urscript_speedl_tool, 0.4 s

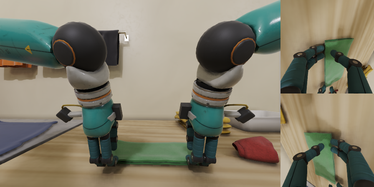R 127 139 292, 2 88 48, -10 47 -87, 15, tips 0 -17 145, 12 16 147, -12 16 146. L -69 140 291, 8 88 47, 6 -47 88, 16, tips 0 17 145, 12 -16 147, -12 -16 146. Base. Head 6 0. Camera 956, 0 0 100, 100 0 0

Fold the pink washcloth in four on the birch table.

speedl(in_tool([-0.002, 0.038, -0.027, -0.19, 0.00, -0.01]), a=5) # right
rq_move(225) # right
set_thumb([0.000, 0.000, 0.000]) # right
set_index([0.000, 0.000, 0.000]) # right
set_middle([0.000, 0.000, 0.000]) # right
speedl(in_tool([-0.001, -0.029, -0.023, 0.18, 0.01, -0.01]), a=5) # left
rq_move(223) # left
set_thumb([0.000, 0.000, 0.000]) # left
set_index([0.000, 0.000, 0.000]) # left
set_middle([0.000, 0.000, 0.000]) # left
set_base([0.000, 0.000, 0.000])
set_head([0.00, 0.00])
